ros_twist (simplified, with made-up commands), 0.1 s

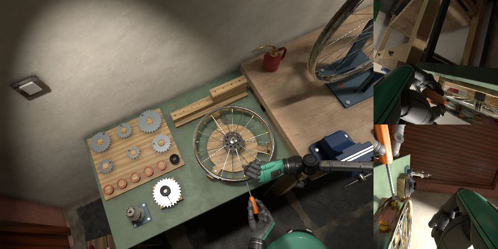R 554 -23 148, 83 36 -42, -25 92 31, 0, tips 21 44 80, 18 48 124, 6 44 75, -10 40 66, -23 39 60. L 436 19 55, 93 -33 17, 14 75 65, 11, tips 15 -32 124, 24 -58 125, 6 -58 125, -10 -43 56, -22 -42 50. Base. Camera 387 207 1181, 39 -13 -91, -54 -83 -11

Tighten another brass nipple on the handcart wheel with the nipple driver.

right_twist: {linear: {x: 0.000, y: 0.000, z: 0.000}, angular: {x: 0.00, y: 0.00, z: 0.00}}
right_gripper: {position: 0.000}
right_thumb: {thumb_x: 0.000, thumb_y: 0.000, thumb_z: 0.000}
right_index: {index_x: 0.000, index_y: 0.000, index_z: 0.000}
right_middle: {middle_x: 0.000, middle_y: 0.000, middle_z: 0.000}
right_ring: {ring_x: 0.000, ring_y: 0.000, ring_z: 0.000}
right_little: {little_x: 0.000, little_y: 0.000, little_z: 0.000}
left_twist: {linear: {x: 0.000, y: 0.000, z: 0.000}, angular: {x: -1.77, y: 0.60, z: -0.37}}
left_gripper: {position: 0.000}
left_thumb: {thumb_x: 0.000, thumb_y: 0.000, thumb_z: 0.000}
left_index: {index_x: 0.000, index_y: 0.000, index_z: 0.000}
left_middle: {middle_x: 0.000, middle_y: 0.000, middle_z: 0.000}
left_ring: {ring_x: 0.000, ring_y: 0.000, ring_z: 0.000}
left_little: {little_x: 0.000, little_y: 0.000, little_z: 0.000}
cmd_vel: {linear: {x: 0.000, y: 0.000}, angular: {z: 0.00}}
